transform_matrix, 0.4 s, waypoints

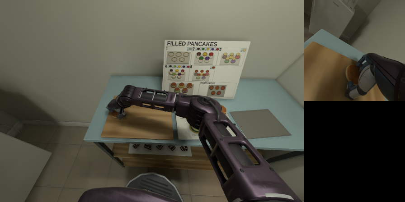R 380 282 10, 0 1 -100, 14 99 1, 29, tips 13 11 91, 13 68 91, 5 36 57, -8 34 52, -18 33 47. Base. Camera 124 21 508, 61 18 -78, 28 -96 0
matrix: -0.991 0.136 -0.001 0.380 0.136 0.991 0.009 0.282 0.002 0.009 -1.000 0.010; gripper: 0.029; thumb: 0.013 0.011 0.091; index: 0.013 0.068 0.091; middle: 0.005 0.036 0.057; ring: -0.008 0.034 0.052; little: -0.018 0.033 0.047
base: 0.000 0.000 0.000

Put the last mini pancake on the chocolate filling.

matrix: -0.991 0.136 -0.001 0.381 0.136 0.991 0.009 0.282 0.002 0.008 -1.000 0.013; gripper: 0.012; thumb: 0.013 0.016 0.090; index: 0.014 0.063 0.090; middle: 0.005 0.037 0.055; ring: -0.008 0.035 0.049; little: -0.018 0.034 0.045
base: 0.000 -0.001 0.000
